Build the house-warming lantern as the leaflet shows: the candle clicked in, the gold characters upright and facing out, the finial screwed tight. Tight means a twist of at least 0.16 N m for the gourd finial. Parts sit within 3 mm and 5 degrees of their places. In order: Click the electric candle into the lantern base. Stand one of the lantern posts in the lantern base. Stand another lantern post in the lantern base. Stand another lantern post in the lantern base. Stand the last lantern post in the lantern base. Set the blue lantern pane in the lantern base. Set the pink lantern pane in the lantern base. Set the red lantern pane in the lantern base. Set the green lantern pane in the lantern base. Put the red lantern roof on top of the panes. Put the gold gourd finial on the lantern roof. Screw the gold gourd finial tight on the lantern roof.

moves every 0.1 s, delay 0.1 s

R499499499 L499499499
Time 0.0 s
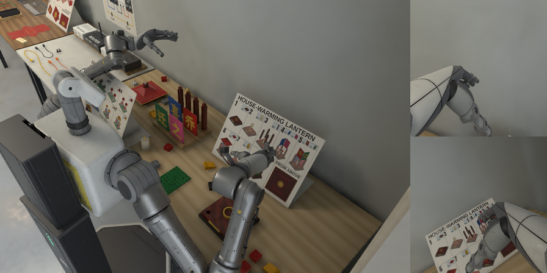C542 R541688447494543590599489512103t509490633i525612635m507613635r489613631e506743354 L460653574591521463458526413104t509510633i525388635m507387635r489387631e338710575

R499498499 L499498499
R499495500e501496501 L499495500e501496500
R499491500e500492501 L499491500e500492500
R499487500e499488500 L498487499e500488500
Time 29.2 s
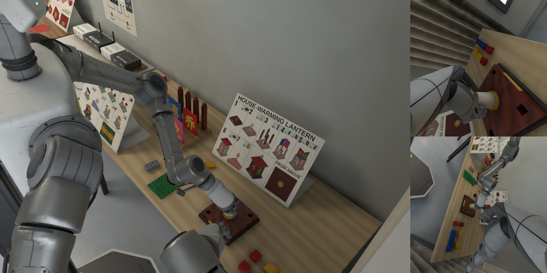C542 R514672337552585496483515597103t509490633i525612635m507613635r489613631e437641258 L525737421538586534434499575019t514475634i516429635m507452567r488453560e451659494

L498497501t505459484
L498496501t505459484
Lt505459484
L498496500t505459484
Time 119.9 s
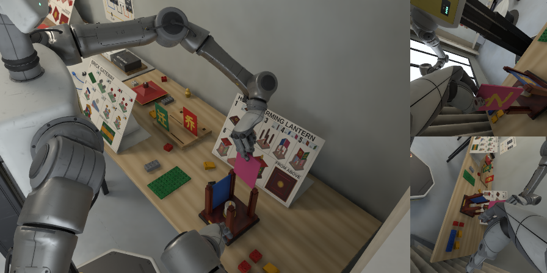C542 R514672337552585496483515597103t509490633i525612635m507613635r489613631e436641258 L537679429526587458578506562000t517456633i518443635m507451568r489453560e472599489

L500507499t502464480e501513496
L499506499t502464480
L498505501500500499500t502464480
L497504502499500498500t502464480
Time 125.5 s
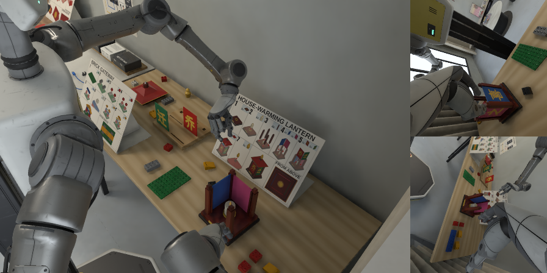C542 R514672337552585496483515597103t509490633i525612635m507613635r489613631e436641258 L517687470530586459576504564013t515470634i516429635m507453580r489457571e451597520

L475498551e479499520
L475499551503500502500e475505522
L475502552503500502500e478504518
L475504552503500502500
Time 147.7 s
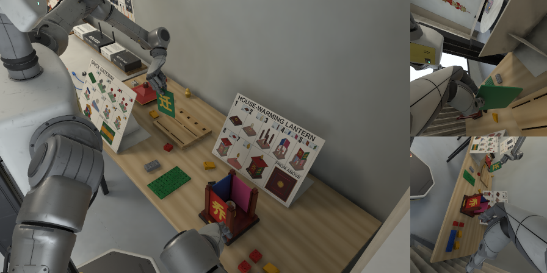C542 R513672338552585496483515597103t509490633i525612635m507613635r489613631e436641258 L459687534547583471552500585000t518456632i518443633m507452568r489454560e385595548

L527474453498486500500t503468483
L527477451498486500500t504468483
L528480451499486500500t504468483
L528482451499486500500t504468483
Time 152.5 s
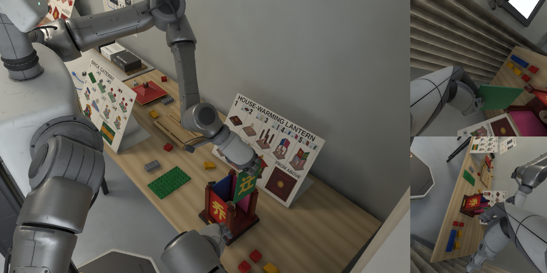C542 R514672337552585496483515597103t509490633i525612635m507613635r489613631e436641258 L535678413541586529435505576000t518456632i518443633m507452568r489454560e472585485

L500507501t504469483
L500507502t504469483
L500506502t504469483
L499505501t504469483
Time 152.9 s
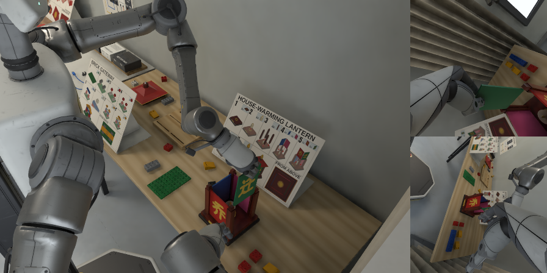C542 R514672337552585496483515597103t509490633i525612635m507613635r489613631e436641258 L535682413541586529435505576000t518456632i518443633m507452568r489454560e472588486

L498505500501500499500t504469483
L495505499501500498500t504469483
L493504497502500497500t504469483
L492502495503500497500t504469483e503500492
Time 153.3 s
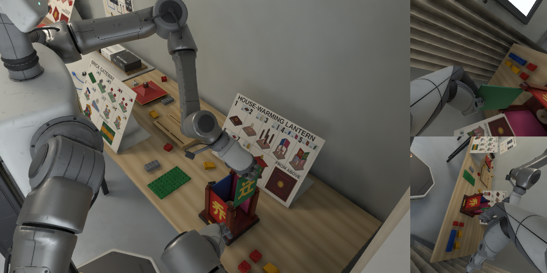C542 R514672337552585496483515597103t509490633i525612635m507613635r489613631e436641258 L535684413543585531435506576000t518456632i518443633m507452568r489454560e473591485

L494502494503500497500t504469483e504500489
L496501496t504469483e503501491
L496500498501500498500t504469483
L497500500t504469483
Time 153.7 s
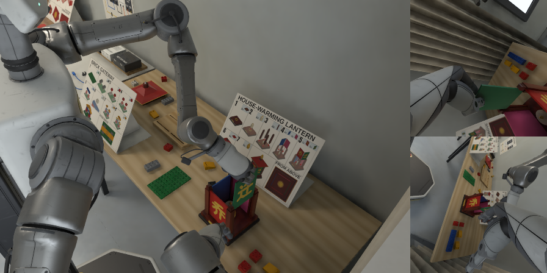C542 R514672337552585496483515597103t509490633i525612635m507613635r489613631e436641258 L533685411545583533435505576000t518456632i518443633m507452568r489454560e474591482

Lt504469483
Lt504469483
Lt504469483
Lt504469483
L498502500501500500500t504469483
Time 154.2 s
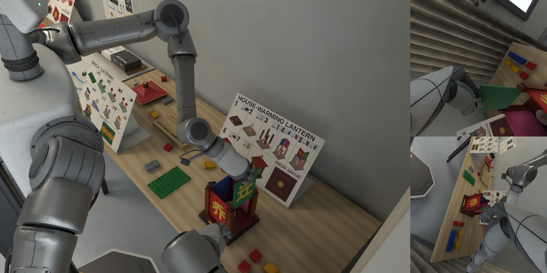C542 R514672337552585496483515597103t509490633i525612635m507613635r489613631e436641258 L533685411546582533435506576000t518456632i518443633m507452568r489454560e474591482

L498508501t504469483
L499516501t504469483
L499524501t504469483
L498531500t504469483e503529496
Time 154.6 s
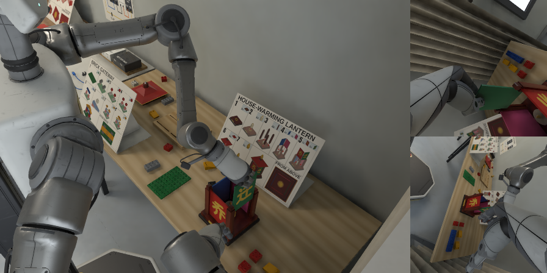C542 R514672337552585496483515597103t509490633i525612635m507613635r489613631e436641258 L533692411546582534435505576000t518456632i518443633m507452568r489454560e475597482

L498536500t504469483e501535497
L498536500t504469483e497546503
L498535500t504469483
L498529501t504469483
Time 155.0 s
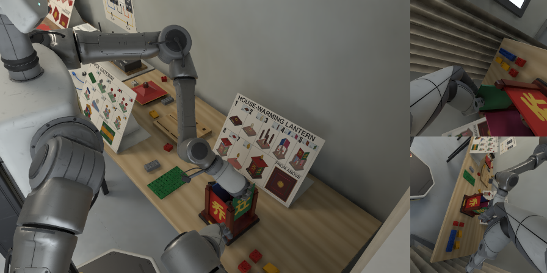C542 R514672337552585496483515597103t509490633i525612635m507613635r489613631e436641258 L533705411546582534435505576000t518456632i518443633m507452568r489454560e475610482

L498524501t504469483
L498518500t504469483e494526503
L498512500t504469483e493523506
L499507501t504469483e495517504
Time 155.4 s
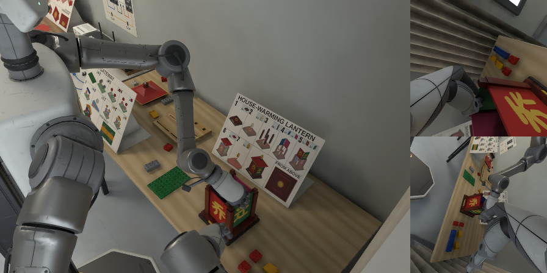C542 R514672337552585496483515597103t509490633i525612635m507613635r489613631e436641258 L533715411546582534435505576000t518456632i518443633m507452568r489454560e473622482

Lt504469483
L498500500t504469483
Lt504469483
Lt504469483
L499500500t502483493i503517492
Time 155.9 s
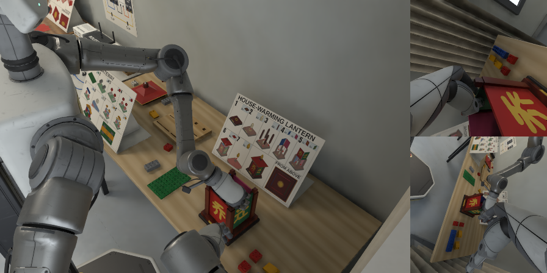C542 R514672337552585496483515597103t509490633i525612635m507613635r489613631e436641258 L533716411546582534435505576000t518456632i518443633m507452568r489454560e471627484

Lt500500499i500501500
Lt500501500i500499500
hold
Lt500499500i500499500
Lt500499500
L498494500t500503500i500497500
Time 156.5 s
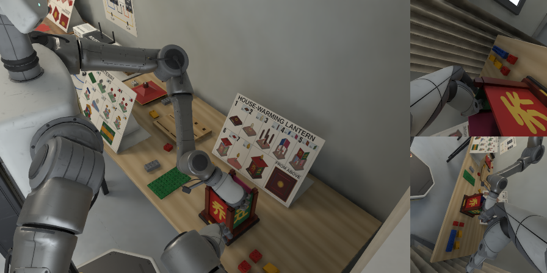C542 R514672337552585496483515597103t509490633i525612635m507613635r489613631e436641258 L533717411546582534435505576000t517458632i518440634m507452568r489454560e471627483

L498485500t500504500i500496500
L499474501499501500500
L499466502t499505501i499496501m500501505r500502504e503472507
L497459506496501500500t499505501i499497501r500501506e500468514
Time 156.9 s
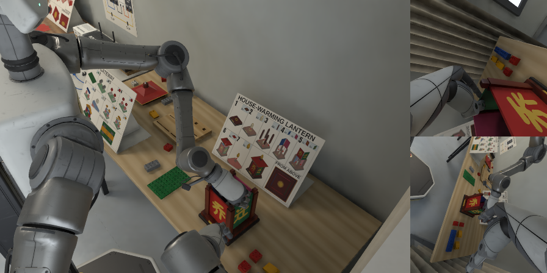C542 R514672337552585496483515597103t509490633i525612635m507613635r489613631e436641258 L533710411546582533436506576002t517462632i518436634m507452568r489454560e472619486

L493456514493502501500i498496501m499501509r500501506e492467529
L488456525490503501500t499503501i499497501r500501506e482471544
L483458535489503502500m499499504r500501505
L480464542489504502500m500500502r500501504
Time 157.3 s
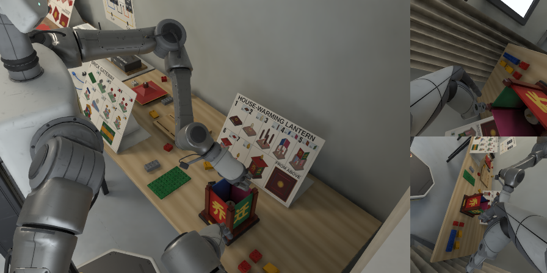C542 R514672337552585496483515597103t509490633i525612635m507613635r489613631e436641258 L530692418547586522438513577008t516467634i517432635m507453577r489456568e465607503

L479470546489504502500m500500502
L477476549489503502500m500500502
L476481550489503503500m500500502e446498552
L476484551489504503500m500500502e442501547
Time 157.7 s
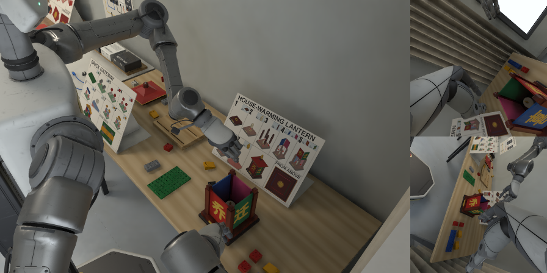C542 R514672337552585496483515597103t509490633i525612635m507613635r489613631e436641258 L522681434545589508441523578009t516468634i517431636m507453578r489456571e450604521

L475487553489504503500e437505542
L475489554489504503500e435508536
L474491554489504503500e436510529
L475494554489503504500
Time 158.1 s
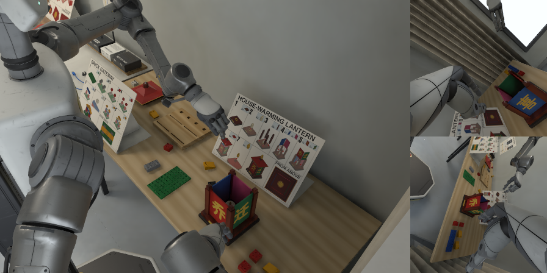C542 R514672337552585496483515597103t509490633i525612635m507613635r489613631e436641258 L511674457541591490445534576009t516468634i517431636m507453580r489456571e418606542

L475496554489503504500
L476496553489503504500
L476498552489503503500
L477500547490503503500e466506505
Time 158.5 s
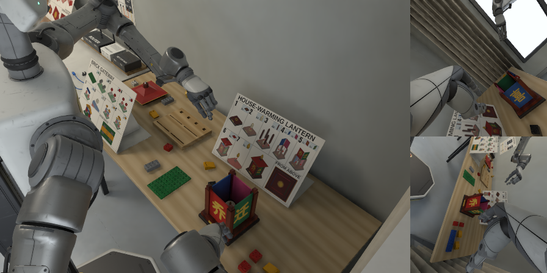C542 R514672337552585496483515597103t509490633i525612635m507613635r489613631e436641258 L502672475537590476446541573009t516468634i517431636m507453580r489456571e401608547

L480502542491503503500e476505503
Re502498500 L483502535493503503500e483502501
L487503528495502503500
L491504518496501502500
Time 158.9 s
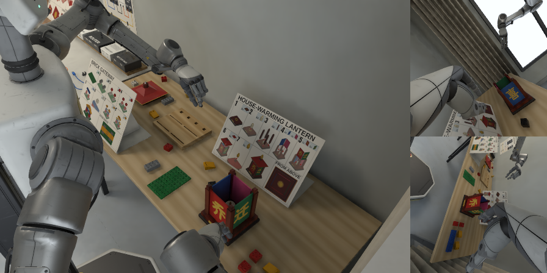C542 R514672338552585496483515597103t509490633i525612635m507613635r489613631e436641258 L493672494532587463448549570009t516468634i517431636m507453580r489456571e387609548

L495503508
hold
hold
hold
